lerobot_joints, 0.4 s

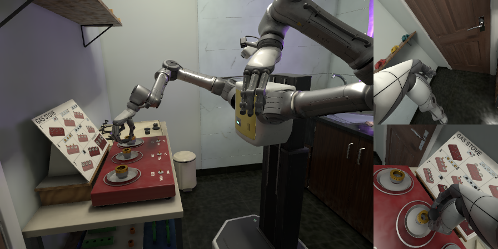R joints 105 51 -103 106 69 -46 69, 711 -63 166, 0 0 -100, 94 35 -1, 31, tips 15 27 134, 26 73 135, 7 75 135, -12 46 60. L joints 110 120 -62 117 -88 111 -120, 343 481 406, 0 0 -100, -71 -70 0, 104, tips 9 10 133, 25 -112 135, 6 -113 135, -11 -113 131. Torso joints 656. Base. Camera 643 1016 535, -21 -94 -28, -97 23 -4
{"right_j1.pos": 104.9, "right_j2.pos": 50.9, "right_j3.pos": -103.2, "right_j4.pos": 105.7, "right_j5.pos": 69.1, "right_j6.pos": -46.0, "right_j7.pos": 69.5, "right_grip.pos": 30, "right_thumb_x.pos": 14.7, "right_thumb_y.pos": 26.9, "right_thumb_z.pos": 133.7, "right_index_x.pos": 25.8, "right_index_y.pos": 73.2, "right_index_z.pos": 135.5, "right_middle_x.pos": 6.7, "right_middle_y.pos": 75.0, "right_middle_z.pos": 135.1, "right_ring_x.pos": -11.6, "right_ring_y.pos": 46.3, "right_ring_z.pos": 60.1, "left_j1.pos": 110.0, "left_j2.pos": 120.1, "left_j3.pos": -62.3, "left_j4.pos": 117.1, "left_j5.pos": -88.4, "left_j6.pos": 111.1, "left_j7.pos": -120.3, "left_grip.pos": 100, "left_thumb_x.pos": 8.8, "left_thumb_y.pos": 9.9, "left_thumb_z.pos": 133.1, "left_index_x.pos": 24.9, "left_index_y.pos": -112.5, "left_index_z.pos": 134.8, "left_middle_x.pos": 6.5, "left_middle_y.pos": -112.6, "left_middle_z.pos": 135.3, "left_ring_x.pos": -11.4, "left_ring_y.pos": -113.2, "left_ring_z.pos": 131.3, "t1.pos": 656.4, "forward.pos": 0.0, "left.pos": 0.0, "turn_left.pos": 0.0}

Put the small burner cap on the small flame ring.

{"right_j1.pos": 103.6, "right_j2.pos": 48.3, "right_j3.pos": -104.4, "right_j4.pos": 104.4, "right_j5.pos": 65.8, "right_j6.pos": -44.8, "right_j7.pos": 72.5, "right_grip.pos": 16, "right_thumb_x.pos": 13.7, "right_thumb_y.pos": 40.8, "right_thumb_z.pos": 130.1, "right_index_x.pos": 24.7, "right_index_y.pos": 65.5, "right_index_z.pos": 133.7, "right_middle_x.pos": 6.1, "right_middle_y.pos": 69.2, "right_middle_z.pos": 133.1, "right_ring_x.pos": -11.6, "right_ring_y.pos": 46.3, "right_ring_z.pos": 60.0, "left_j1.pos": 110.0, "left_j2.pos": 120.1, "left_j3.pos": -62.3, "left_j4.pos": 117.1, "left_j5.pos": -88.4, "left_j6.pos": 111.2, "left_j7.pos": -120.3, "left_grip.pos": 100, "left_thumb_x.pos": 8.8, "left_thumb_y.pos": 9.9, "left_thumb_z.pos": 133.1, "left_index_x.pos": 24.9, "left_index_y.pos": -112.5, "left_index_z.pos": 134.8, "left_middle_x.pos": 6.5, "left_middle_y.pos": -112.6, "left_middle_z.pos": 135.3, "left_ring_x.pos": -11.4, "left_ring_y.pos": -113.2, "left_ring_z.pos": 131.3, "t1.pos": 656.2, "forward.pos": -0.1, "left.pos": -0.2, "turn_left.pos": 0.0}
